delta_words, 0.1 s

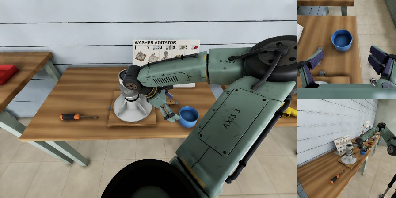R 117 468 357, 69 73 1, 2 -1 -100, 119. Base. Head 2 49. Camera 608, 0 75 66, 100 0 0

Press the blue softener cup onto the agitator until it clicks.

R right 30 down 19 away 18 ccw 1 tipright 1 B500500500
